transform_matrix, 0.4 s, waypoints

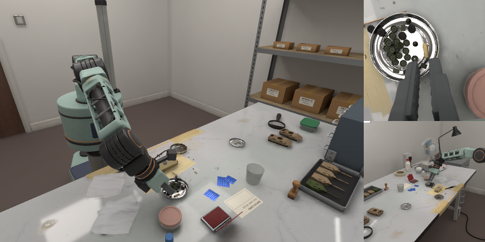R 813 -65 21, 15 53 -83, 99 -13 10, 11. Camera 1165 -353 484, -66 60 -44, 66 75 2
matrix: 0.057 0.986 0.154 0.813 0.836 -0.131 0.532 -0.065 0.545 0.099 -0.832 0.021; gripper: 0.011

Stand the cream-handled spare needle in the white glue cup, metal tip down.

matrix: 0.073 0.984 0.164 0.817 0.835 -0.150 0.529 -0.041 0.545 0.098 -0.833 0.013
